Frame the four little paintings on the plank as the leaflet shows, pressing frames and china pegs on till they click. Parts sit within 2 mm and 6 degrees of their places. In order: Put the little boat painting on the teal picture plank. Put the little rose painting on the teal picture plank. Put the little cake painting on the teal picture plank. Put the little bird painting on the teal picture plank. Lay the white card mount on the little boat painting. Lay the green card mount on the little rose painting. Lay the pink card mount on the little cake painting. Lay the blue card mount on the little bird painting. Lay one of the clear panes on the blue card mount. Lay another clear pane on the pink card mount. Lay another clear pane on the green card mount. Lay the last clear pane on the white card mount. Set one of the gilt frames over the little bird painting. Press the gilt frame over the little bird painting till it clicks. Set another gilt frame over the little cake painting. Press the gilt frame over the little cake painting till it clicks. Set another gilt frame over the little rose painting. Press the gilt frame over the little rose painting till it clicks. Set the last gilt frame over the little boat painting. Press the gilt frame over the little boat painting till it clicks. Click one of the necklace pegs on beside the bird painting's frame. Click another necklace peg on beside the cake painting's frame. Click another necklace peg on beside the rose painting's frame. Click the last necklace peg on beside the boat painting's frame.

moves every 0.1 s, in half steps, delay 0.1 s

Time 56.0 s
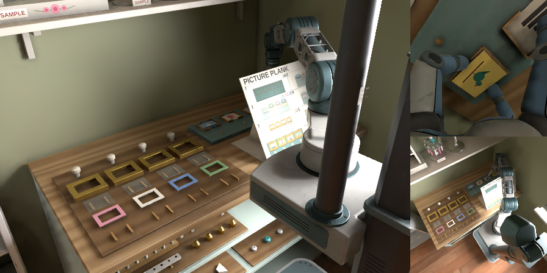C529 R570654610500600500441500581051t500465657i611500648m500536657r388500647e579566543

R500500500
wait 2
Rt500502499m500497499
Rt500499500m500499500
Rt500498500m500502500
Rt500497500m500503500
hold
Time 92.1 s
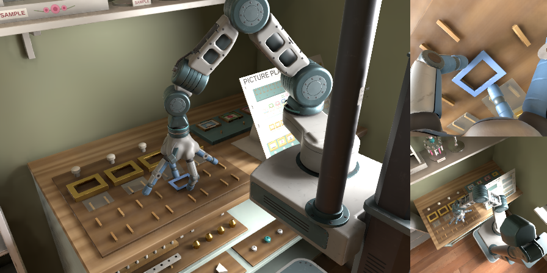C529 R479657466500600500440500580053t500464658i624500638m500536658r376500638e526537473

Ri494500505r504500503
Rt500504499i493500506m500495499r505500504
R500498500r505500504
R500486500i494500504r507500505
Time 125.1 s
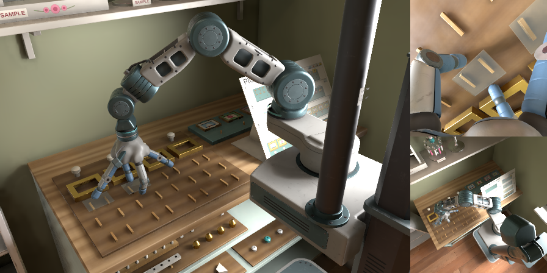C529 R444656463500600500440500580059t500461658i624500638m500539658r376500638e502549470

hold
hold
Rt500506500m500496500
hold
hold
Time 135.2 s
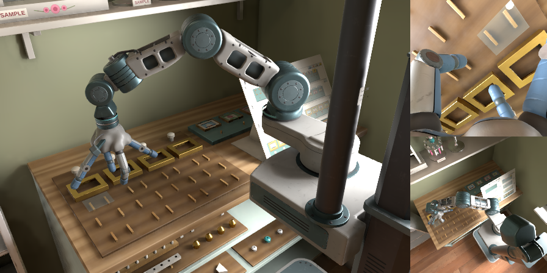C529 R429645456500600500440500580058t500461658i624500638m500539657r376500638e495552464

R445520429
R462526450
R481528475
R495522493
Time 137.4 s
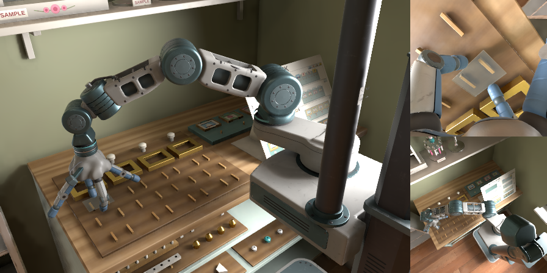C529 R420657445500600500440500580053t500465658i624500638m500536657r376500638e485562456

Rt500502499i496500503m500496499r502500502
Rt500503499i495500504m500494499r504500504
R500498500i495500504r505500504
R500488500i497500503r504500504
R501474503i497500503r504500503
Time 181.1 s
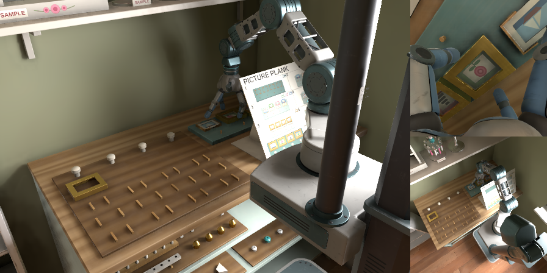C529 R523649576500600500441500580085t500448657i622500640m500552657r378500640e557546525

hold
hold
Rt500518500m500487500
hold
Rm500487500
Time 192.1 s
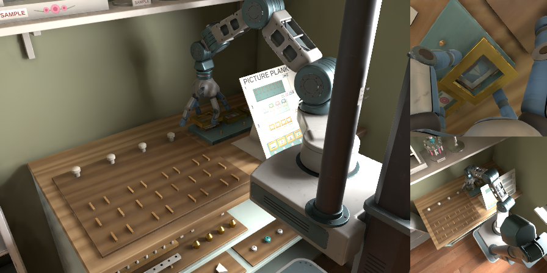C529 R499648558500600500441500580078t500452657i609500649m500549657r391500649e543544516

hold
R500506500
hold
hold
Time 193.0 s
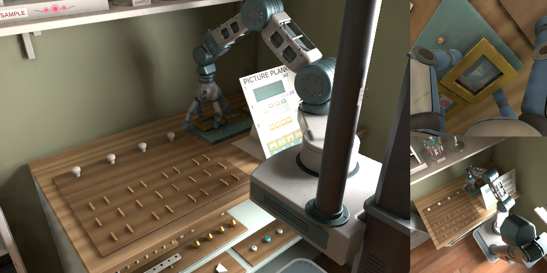C529 R500651559500600500441500580078t500452657i609500649m500549657r391500649e542545517

R500510500
R500504500499500502500
hold
hold
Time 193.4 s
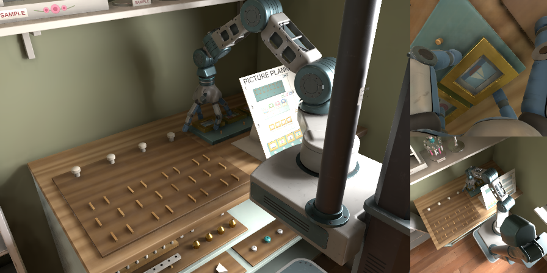C529 R500653559500600500441500580078t500452657i609500649m500549657r391500649e542546518

R500500500
Rt500503500m500495499
Rt500501500m500498500
Rt500499500m500501500
Rt500497500m500504500
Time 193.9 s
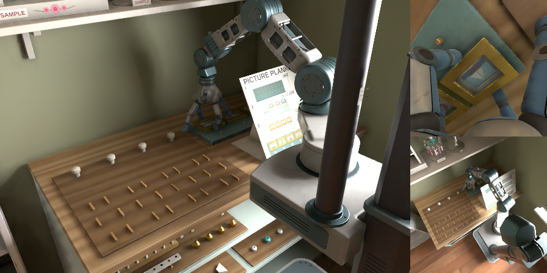C529 R500653559500600500441500581080t500451657i609500649m500550658r391500649e542546518

Rm500503500
hold
Rt500499500i507500496r493500496
R500492500t500499500i510500493r490500493
R500482500i511500492r489500492
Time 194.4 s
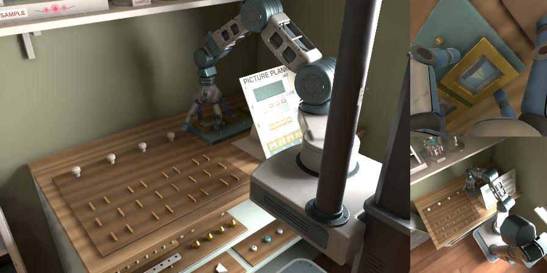C529 R500653559500600500441500581085t500448657i615500646m500552657r385500646e542546518

R500476500i508500493r492500493
R500480500
R500488500i503500497r497500497
Rr498500498
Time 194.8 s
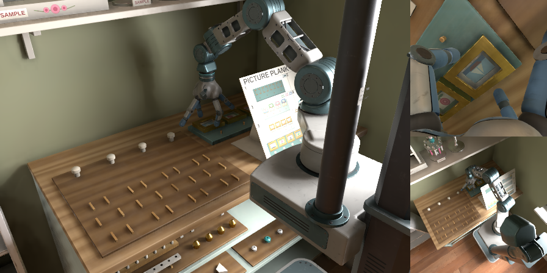C529 R500649559500600500441500581085t500448657i623500639m500552657r377500639e543544517

hold
Ri501500499
Rt500512500m500489500
Rt500517500m500487500
Rm500487500
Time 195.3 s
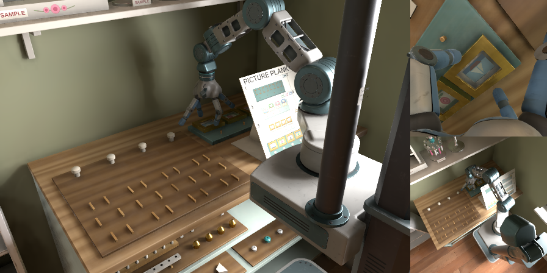C529 R500649559500600500441500581074t500454658i624500638m500547658r376500638e543544517

Rt500507500m500490500
hold
hold
hold
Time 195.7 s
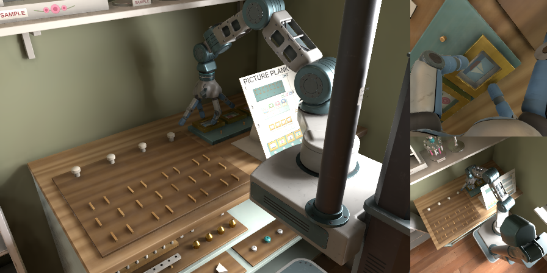C529 R500649559500600500441500581051t500465658i624500638m500535658r376500638e543544517

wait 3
R500504500
R500508500
R500514500
R500518500
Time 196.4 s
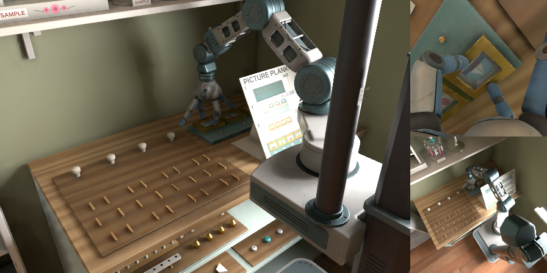C529 R500650559500600500441500581051t500465658i624500638m500535657r376500638e543545517

R500524500t500501500
R499528502
Rt500502501m500501501
R502524501t500503501m500502501
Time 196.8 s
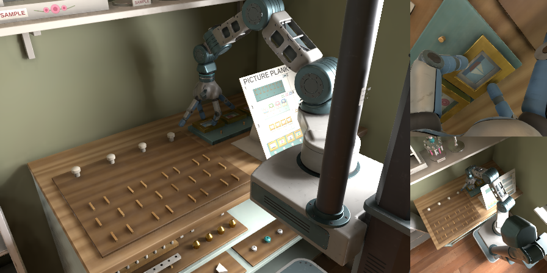C529 R500650559500600500441500581051t500464657i624500638m500534657r376500638e542545517

R502504501t500504501m500503502
R502484501
R499480502t500500499m500499500
Rm500498499
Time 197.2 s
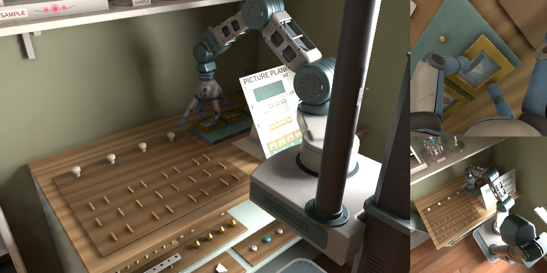C529 R500648559500600500441500581050t500468658i624500638m500537658r376500638e543544517

hold
R500500500t500499500
R501498498t500504500m500496500
R496488498t500507498i499500501m500487496r501500501e506500496
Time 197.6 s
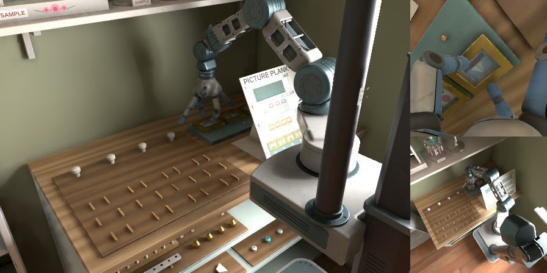C529 R500647559500600500441500581048t500467657i624500638m500534657r376500638e544543516

R489480495500502500500t500503500i500500499m500497500r500500499
R469480481500508500500t500509497i499500501m500485495r501500501
R444484464500514500500t500498501i501500499m500502501r499500499
R422490451500520500500m500505502
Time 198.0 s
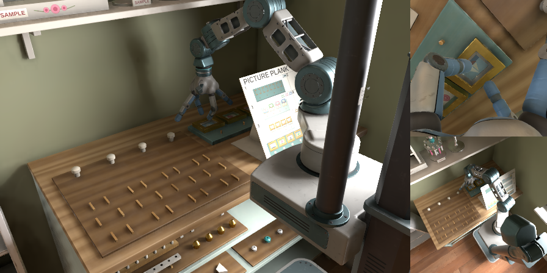C529 R493643555500600500445500584029t500474655i624500638m500522655r377500639e541543514

R413494445500524500500t500495502
R411500441500526500500t500499501
R411502441500526500500
R419508447500520500500
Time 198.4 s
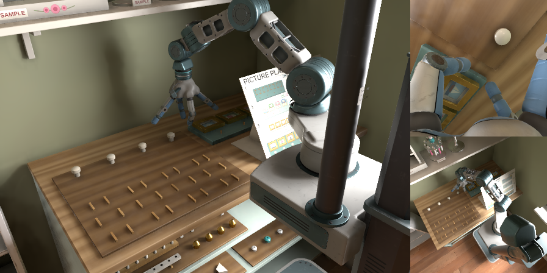C529 R474643543500600500462500592042t500470657i624500638m500530657r376500638e528544508

R432514456500512500500
R458518473500506500500
R481520489e487518498
R495514497
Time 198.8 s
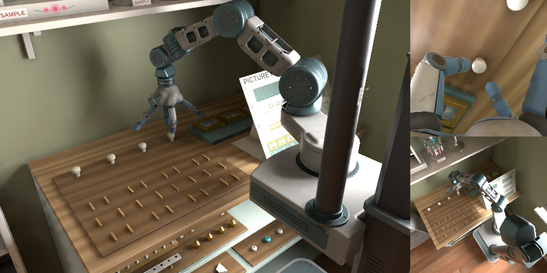C529 R465646536501600500468500595042t500470658i624500638m500530658r376500638e521547506

hold
hold
hold
R502510501
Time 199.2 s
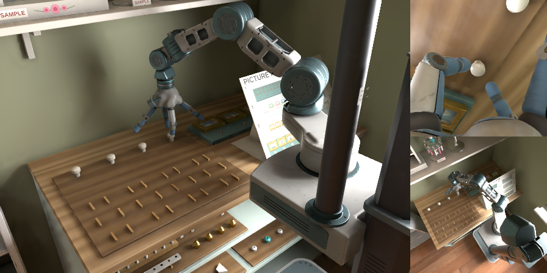C529 R464647536500600500468500595042t500470658i624500638m500530658r376500638e521549506

R500522500
R500526500
R500522500
R503516499
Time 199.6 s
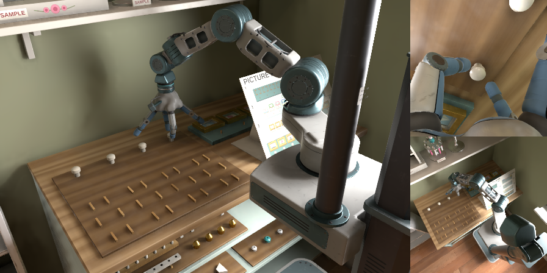C529 R464651536500600500467500595042t500470658i624500638m500530658r376500638e520550506

R500510500
R500504500
hold
hold
hold
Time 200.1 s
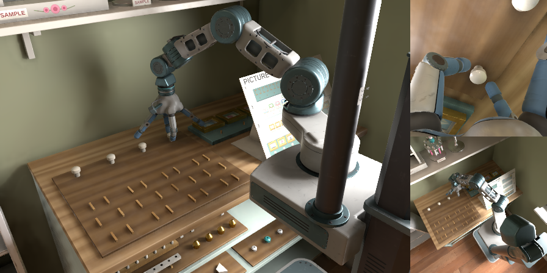C529 R464653536500600500467500595042t500470658i624500638m500530658r376500638e519551507

Rt500512500m500488500
Rt500507497i498500502m500489496r501500501
Rt500504500i499500500m500496500r501500500
Rt500504500i500500499m500496500r500500499
Rt500509497i498500501m500487495r502500502
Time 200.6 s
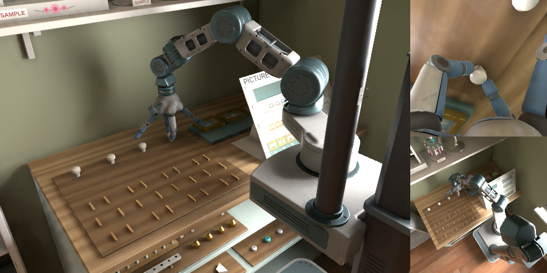C529 R464653536500600500467500595027t500477657i623500639m500522657r377500639e519551507

Rt500519490i497500503m500471483r503500503
Rt500526483i495500504m500461471r506500505
Ri494500505r507500505
Ri493500505m500461472r507500505
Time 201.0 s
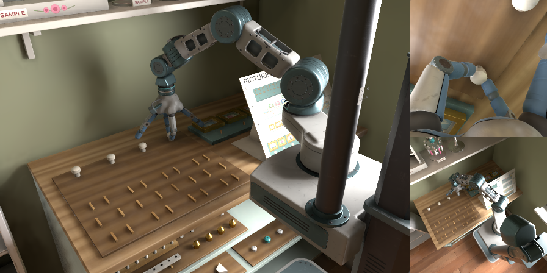C529 R464653536500600500467500595020t500481656i620500641m500520656r380500641e519551507

Rt500524485i493500505m500461471r507500505
R500492500i493500505r507500505
R500480500t500524486i493500504r507500505
R511466505i494500504r507500505
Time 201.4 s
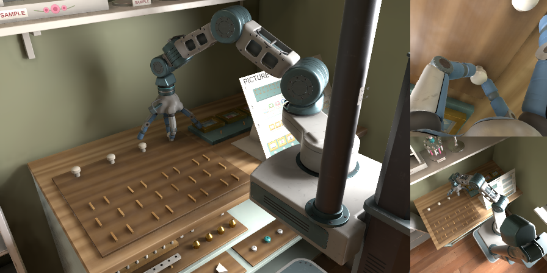C529 R464652536500600500467500595020t500481655i611500647m500520656r389500648e520550506

R531456515i494500504r507500504
R555458529r508500504
R578470540i495500503r507500504
R591486546i494500503r506500503
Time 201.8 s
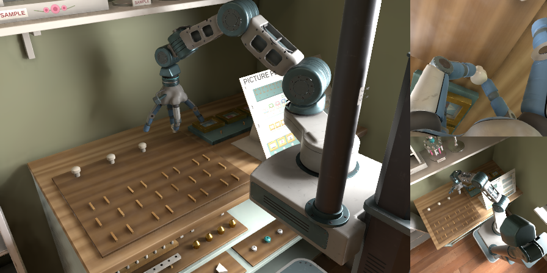C529 R471644539500600500467500595020t500481655i605500651m500520656r397500653e526546507

R597494547
R597498547i495500503
R595500546
R595500546e565496518
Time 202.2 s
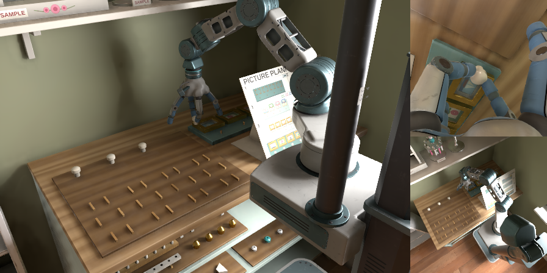C529 R491642549500600500467500595020t500481655i600500654m500520656r402500656e539540511

R596500549500502500500e565496518
R598500550
R595500548
R595500546
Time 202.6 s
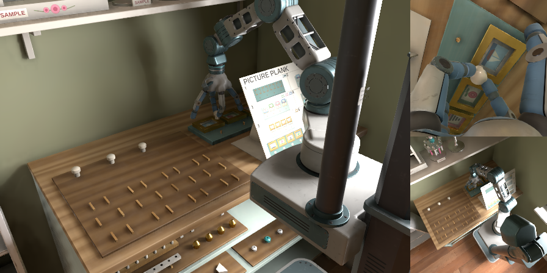C529 R511643559499600500468500595020t500481655i598500656m500520656r403500656e553539514

R597500547
R596498549
R595498548
R595500546
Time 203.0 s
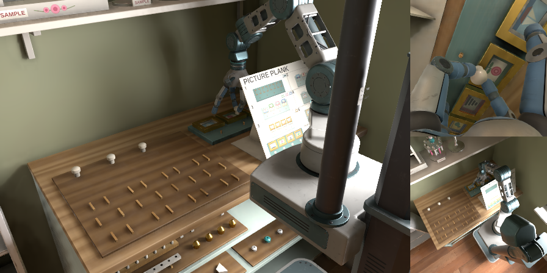C529 R532642570500600500468500595020t500481655i598500656m500520656r403500656e564538518

R597500547501502498500
R595500546
R595500548t500523486m500460470e552520521
R596500549e553524523
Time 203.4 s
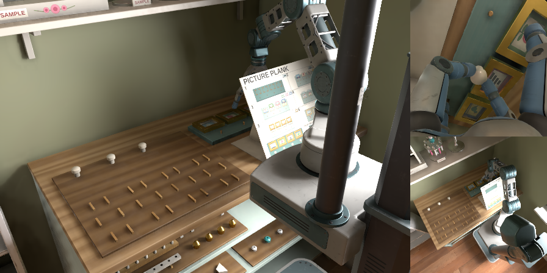C529 R552642580500600500469500595020t500481655i598500656m500520656r403500656e575539522

R597500547e549522524
R590504544500500500500e541520525
R579508538
R561512530
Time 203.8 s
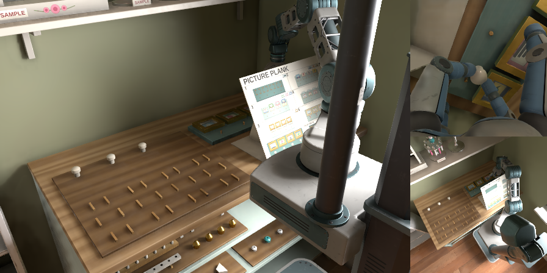C529 R573643590500600500469500595020t500481655i598500656m500520656r403500656e585544527

R536516517
R515514510
R503508504
hold
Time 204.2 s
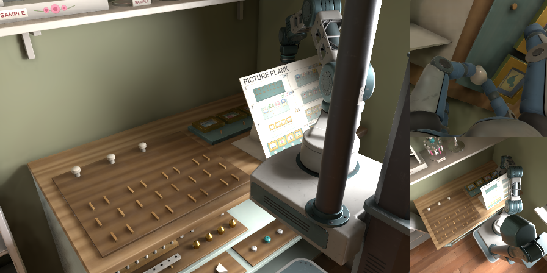C529 R582646594500600500469500595020t500481655i598500656m500520656r403500656e589548530

hold
hold
R499504502
R501510503
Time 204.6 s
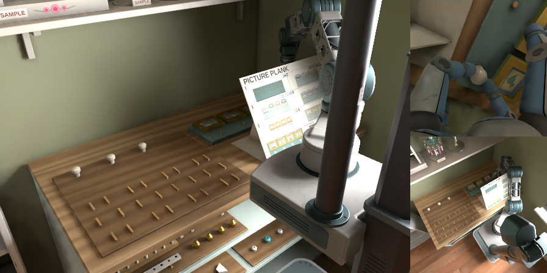C529 R582646594500600500469500595020t500481655i598500656m500520656r403500656e589548530

R501514503
R500514500
R498514499
R500516500
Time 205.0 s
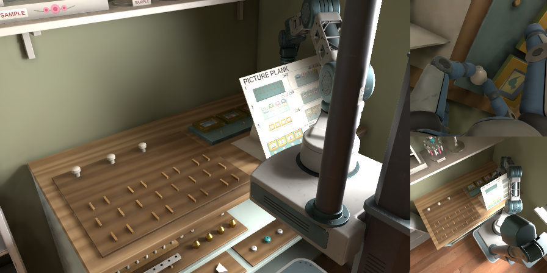C529 R582648595500600500469500595020t500481655i598500656m500520656r403500656e589549531

R500518500
R500518500
R500522500
R500522500
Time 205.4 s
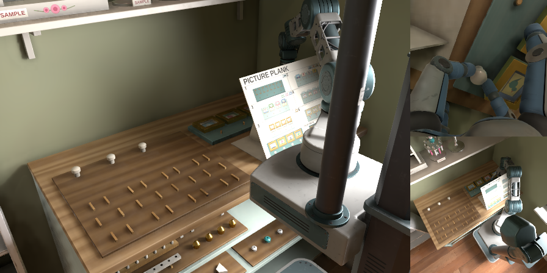C529 R582650595500600500469500595020t500481655i598500656m500520656r403500656e589550532

hold
hold
R500508500t500518491m500470480
R500500500t500506497m500489494
R500498500t500499500m500501500
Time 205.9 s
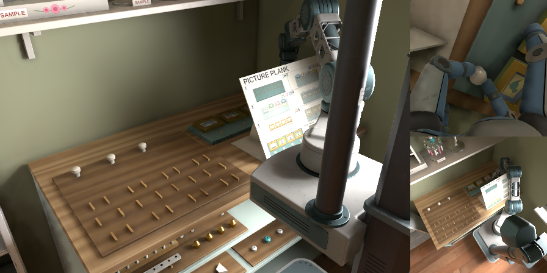C529 R582651595500600500469500595020t500480656i598500656m500519655r403500656e589550532

R500498500t500497500m500503500
R500486500t500496500m500505500
R495474497t500493501i513500493m500508501r487500493
R472464484i515500491r485500492
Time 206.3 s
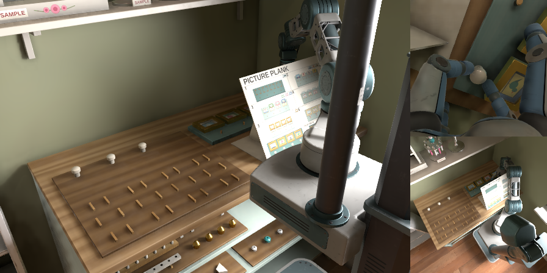C529 R582650595500600500469500595027t500476656i598500656m500522656r403500656e589550532

R446464469i518500488m500505501r485500491
R423472458i514500490r486500490
R410486452i511500492m500502501r488500490
R403496448t500499501i507500494r491500493e458482473
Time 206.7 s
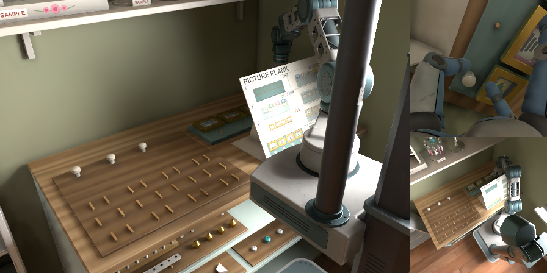C529 R569643588500600501469499595040t500471657i618500643m500529657r383500644e582542525

R401500448
R404500447i502500498r498500498
R402500446r499500499
R402500446
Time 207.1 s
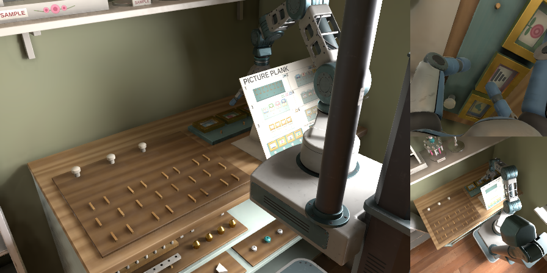C529 R551643578500600500469500595042t500470658i623500639m500530658r376500639e574539521

R404500447
R403500448
R403500448
R403498448499498502500
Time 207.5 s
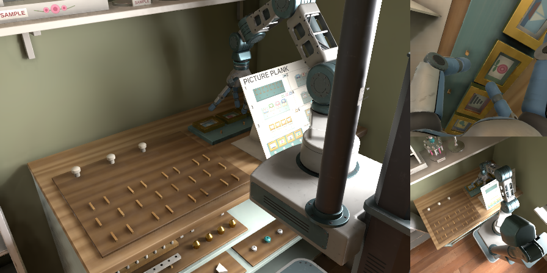C529 R530643566500600500469500595042t500470658i624500639m500530658r376500638e563537517

R404500447e451506483
R404500447
R403500448
R403500448
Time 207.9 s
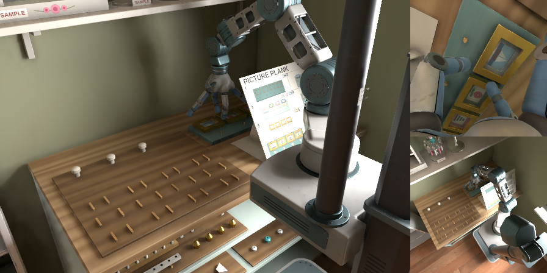C529 R509642555500600500468500595042t500470658i624500639m500530658r376500638e552538512

R404500447
R404500447
R403500448500498500500
R403500448
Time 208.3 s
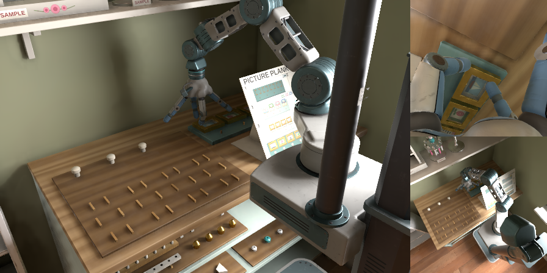C529 R486642543500600500468500595042t500470658i624500639m500530658r376500638e535540507

R404500447
R404500447e437526478
R404500447e438528477
R403502448e434530475
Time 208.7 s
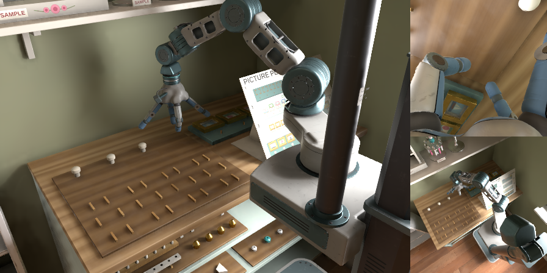C529 R467642533500600500468500595042t500470658i624500639m500530658r376500638e524544504

R405504449e433532474
R412506453
R426510460
R451518472
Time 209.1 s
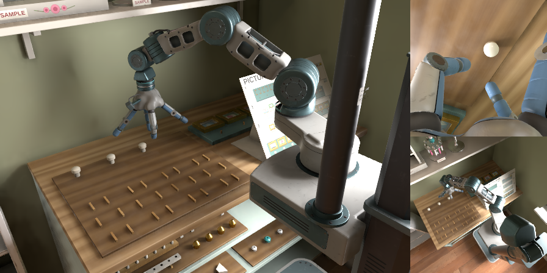C529 R445643521500600500468501595042t500470658i624500638m500530658r376500638e507553497

R476522486
R493514497
hold
hold
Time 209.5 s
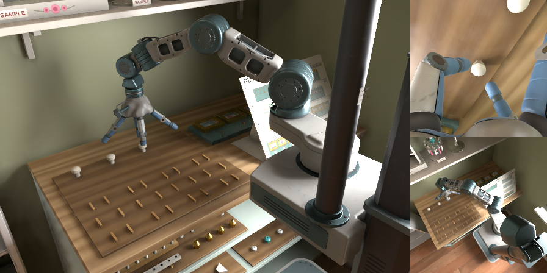C529 R440647518500600500468500595042t500470658i624500638m500530658r376500638e503555496

hold
hold
R500512500
R500522500
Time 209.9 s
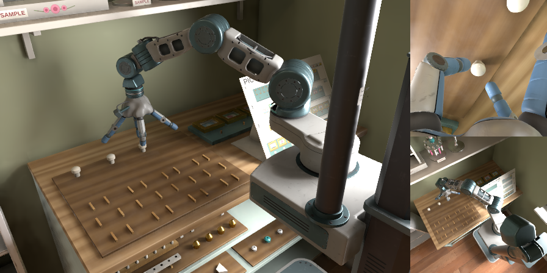C529 R440647518500600500467500595042t500470658i624500638m500530658r376500638e504555496

R500526500
R502522501
R502516501
R500510500
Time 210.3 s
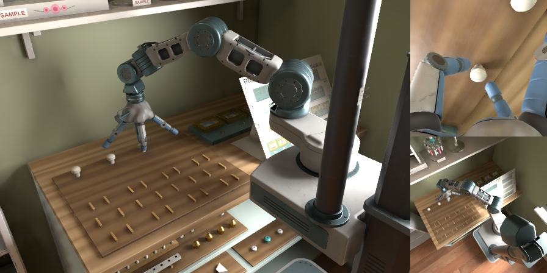C529 R441652518500600500467500595042t500470658i624500638m500530658r376500638e502557496

hold
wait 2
Rt500507500m500494500
Rt500505499m500496499
Rt500513494i498500502m500481492r502500502
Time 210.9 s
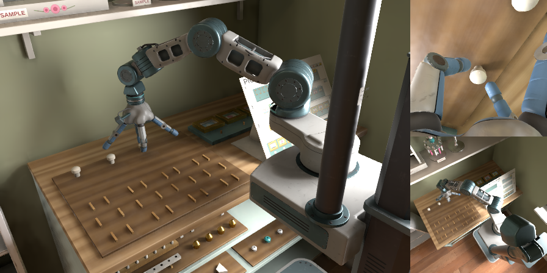C529 R440653518500600500467500595039t500471658i624500638m500529658r376500638e502558496

Rt500506500i500500499m500495500r500500499
Rt500502502
Rt500505498i499500500m500491496r501500500
Rt500516489i496500503m500474483r504500504
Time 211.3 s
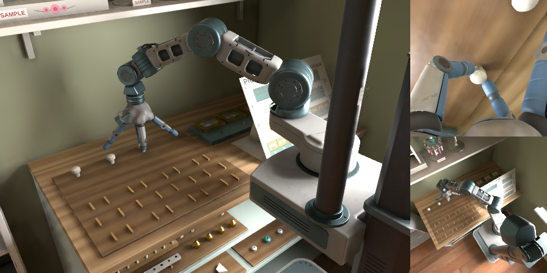C529 R440653518500600500467500595025t500478658i624500639m500522657r376500638e502558496

Rt500524483i493500506m500463472r507500506
Rt500523485i493500505m500465475r507500505
Rt500523486i493500505m500465476r507500505
R500498500i493500505r507500505
